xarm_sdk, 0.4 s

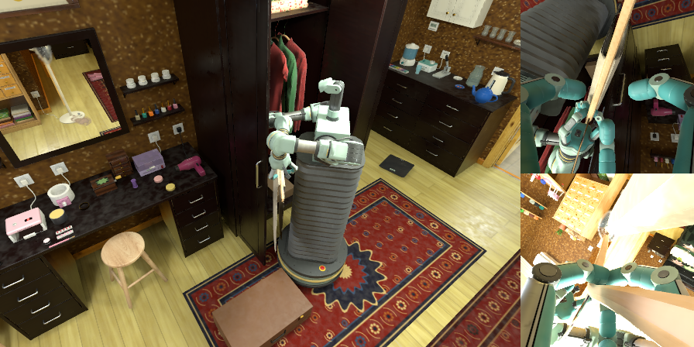R 258 314 1310, -9 92 -38, -99 -12 -6, 0, tips 0 -5 132, 1 5 132, -10 6 131. L 246 449 1369, -2 -36 -93, 52 80 -32, 48, tips 0 32 132, 28 -16 133, -28 -16 132. Camera 149 1477 2275, 14 -73 -67, -98 -18 0
right.set_servo_cartesian([258.4, 313.5, 1309.7, -171.4, 67.5, -75.2])
right.set_gripper_position(0)
right.move_thumb(0.0, -5.4, 132.1)
right.move_index(1.1, 4.8, 131.7)
right.move_middle(-10.0, 6.4, 130.7)
left.set_servo_cartesian([245.7, 448.9, 1368.6, -161.2, 9.5, 150.3])
left.set_gripper_position(290)
left.move_thumb(0.0, 31.9, 132.5)
left.move_index(28.2, -15.9, 132.7)
left.move_middle(-28.0, -16.3, 132.3)

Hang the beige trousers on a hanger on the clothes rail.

right.set_servo_cartesian([258.7, 312.5, 1311.0, -171.2, 67.5, -75.1])
right.move_thumb(0.0, 3.3, 125.5)
right.move_index(-8.2, -4.4, 122.2)
right.move_middle(-2.9, 1.2, 124.4)
left.set_servo_cartesian([240.9, 470.1, 1374.7, -161.3, 9.1, 150.1])
left.set_gripper_position(288)
left.move_thumb(0.0, 31.8, 132.4)
left.move_index(28.0, -16.3, 132.8)
left.move_middle(-28.6, -16.4, 132.4)
